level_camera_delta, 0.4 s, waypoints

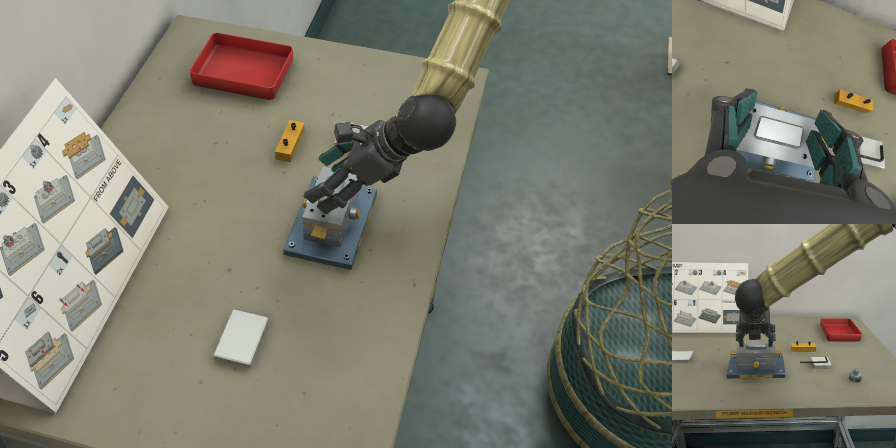R -13 1025 967, -64 75 18, 27 0 96, 76. Camera 1132, 0 76 65, 100 0 0

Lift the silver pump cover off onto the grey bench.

R500501500500500500460
